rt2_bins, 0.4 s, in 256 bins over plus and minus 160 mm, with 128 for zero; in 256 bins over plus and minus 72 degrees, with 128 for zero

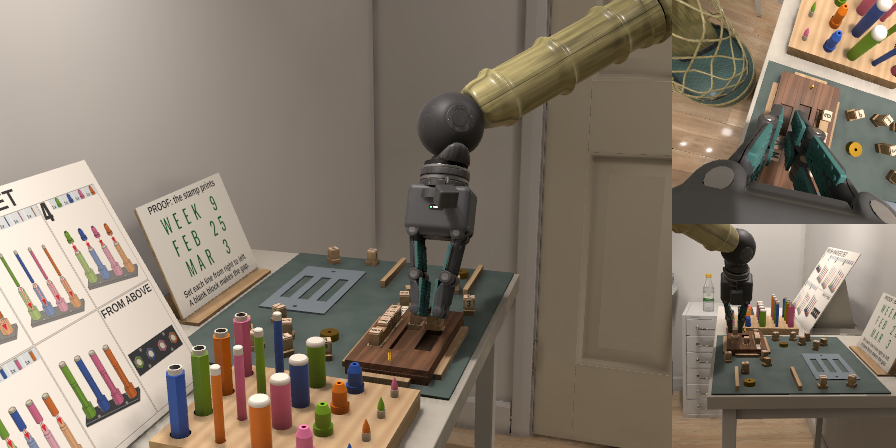R 578 108 851, -27 33 -91, 77 64 0, 14. Camera -220 688 1236, 84 -47 -27, -49 -87 -3

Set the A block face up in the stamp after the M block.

0 129 127 119 128 128 128 228
